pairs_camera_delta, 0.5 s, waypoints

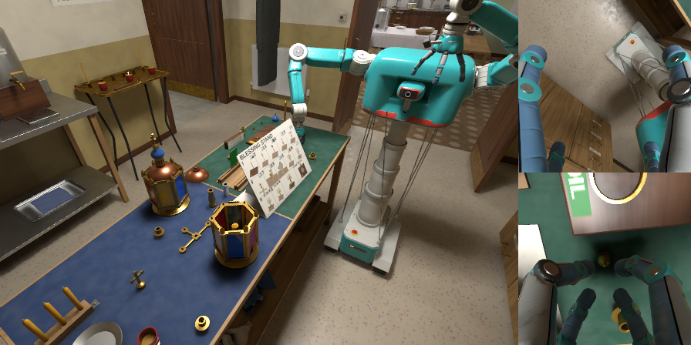R 204 -148 1495, 0 80 60, 99 -9 11, 30, tips 0 -22 123, 22 0 123, 0 22 123, -22 0 123. L 609 -333 914, 1 80 60, -85 -31 42, 126, tips 0 73 123, 73 0 123, 0 -73 123, -73 0 123. Base. Camera 1645, -1 -80 -60

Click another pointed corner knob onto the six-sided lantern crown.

R: position x=+1 y=+40 z=+28 rotation rx=-0.1 ry=-0.1 rz=+0.2 grip=+1 thumb thumb_x=+0 thumb_y=+0 thumb_z=+0 index index_x=+0 index_y=+0 index_z=+0 middle middle_x=+0 middle_y=+0 middle_z=+0 ring ring_x=+1 ring_y=+0 ring_z=+0 | L: position x=+1 y=+0 z=+0 rotation rx=+0.1 ry=+0.0 rz=+0.0 | base forward=+0 left=+0 turn_left=+0.0
